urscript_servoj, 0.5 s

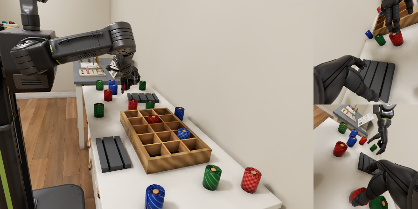R joints 109 15 -119 105 77 -32 41, 469 79 127, 0 0 -100, 51 86 0, 75, tips 13 -5 105, 20 83 105, 5 83 105, -8 34 55, -18 33 50. L joints 80 64 -83 95 96 -52 -18, 556 276 125, 0 0 -100, -71 70 0, 74, tips 12 4 105, 20 -82 106, 5 -83 105, -8 -33 56, -17 -33 50. Torso joints 722. Base. Camera 206 -1014 488, 36 86 -36, 93 -36 9
servoj([1.9089, 0.2704, -2.0717, 1.8343, 1.3460, -0.5513, 0.7209]) # right
rq_move(18) # right
set_thumb([0.013, -0.005, 0.105]) # right
set_index([0.020, 0.083, 0.105]) # right
set_middle([0.005, 0.083, 0.105]) # right
set_ring([-0.008, 0.034, 0.055]) # right
set_little([-0.018, 0.033, 0.050]) # right
servoj([1.3927, 1.1230, -1.4555, 1.6585, 1.6738, -0.9043, -0.3121]) # left
rq_move(21) # left
set_thumb([0.012, 0.004, 0.105]) # left
set_index([0.020, -0.082, 0.106]) # left
set_middle([0.005, -0.083, 0.105]) # left
set_ring([-0.008, -0.033, 0.056]) # left
set_little([-0.017, -0.033, 0.050]) # left
set_torso([0.722])
set_base([0.000, 0.000, 0.0000])

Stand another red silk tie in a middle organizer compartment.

servoj([1.8237, -0.1015, -1.9379, 1.6120, 1.3159, -0.6609, 0.8376]) # right
set_little([-0.017, 0.033, 0.049]) # right
servoj([1.3493, 1.2087, -1.3842, 1.2795, 1.9644, -1.0576, -0.8458]) # left
rq_move(20) # left
set_middle([0.005, -0.083, 0.106]) # left
set_ring([-0.008, -0.033, 0.055]) # left
set_base([0.000, 0.000, -0.0001])
